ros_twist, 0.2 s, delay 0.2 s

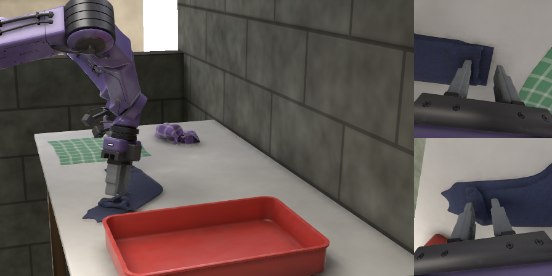R 401 -170 40, -21 -20 -96, 69 66 -29, 30. L 456 88 29, 0 0 -100, -14 99 0, 40. Base. Camera 155 -1511 550, 32 91 -27, 94 -33 1

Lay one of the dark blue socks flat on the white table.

right_twist: {linear: {x: -0.066, y: -0.059, z: 0.030}, angular: {x: 0.33, y: -0.34, z: 0.00}}
right_gripper: {position: 0.030}
left_twist: {linear: {x: -0.062, y: 0.156, z: 0.125}, angular: {x: -0.01, y: 0.00, z: -0.62}}
left_gripper: {position: 0.040}
cmd_vel: {linear: {x: 0.000, y: 0.000}, angular: {z: 0.00}}
